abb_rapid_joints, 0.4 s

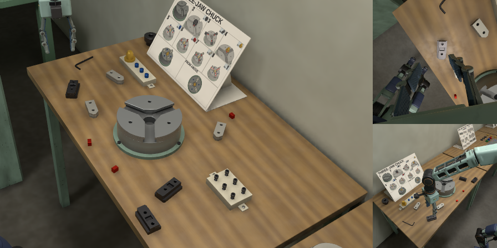R joints -4 34 12 89 -8 58 -40, 558 113 190, 0 0 -100, 85 -53 0, 70. Torso joints 395. Base. Camera -244 -1013 1049, 61 44 -66, 63 -77 8
MoveAbsJ [-3.5,34.3,12.2,89.0,-8.3,57.9,-39.6], vmax, fine, tool0;
g_MoveTo 69.5;
Set_torso [395.1];
Set_base [0.0,0.0,0.0];

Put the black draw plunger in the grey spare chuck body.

MoveAbsJ [-11.8,49.2,14.1,69.5,-12.1,62.6,-41.8], vmax, fine, tool0;
